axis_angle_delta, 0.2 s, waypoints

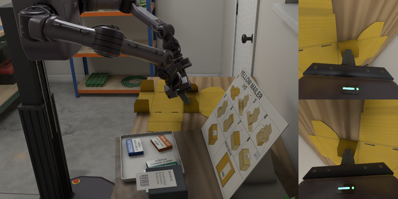R 607 4 55, 39 34 -86, -91 -2 -42, 0. L 606 205 55, 41 -32 -85, 91 2 42, 0. Base. Camera 640 -1331 728, -14 89 -44, 99 12 -5

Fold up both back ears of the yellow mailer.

right position: 0.0 2.6 -1.6; rotation: 0.91 -0.02 0.41 4.9
left position: 0.1 -2.6 -1.6; rotation: -0.89 0.05 -0.46 5.0
base: 0.0 0.0 0.0
